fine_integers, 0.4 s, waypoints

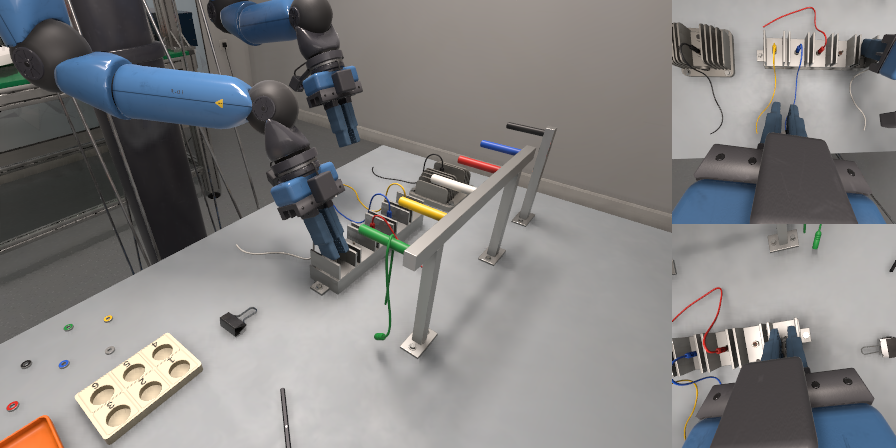R 502 -42 62, 50 -2 -86, -4 -100 0, 12. L 381 152 148, 45 -9 -89, -21 -98 0, 12. Base. Camera 799 -399 424, -52 64 -56, 78 63 -1
50152,-4177,6179,30243,-537,8153,1174,38058,15200,14759,29921,-3179,7225,1192,0,0,0

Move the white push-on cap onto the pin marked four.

50155,-4178,6123,30245,-538,8145,0,38061,15209,14754,29920,-3178,7224,1140,-6,-6,0
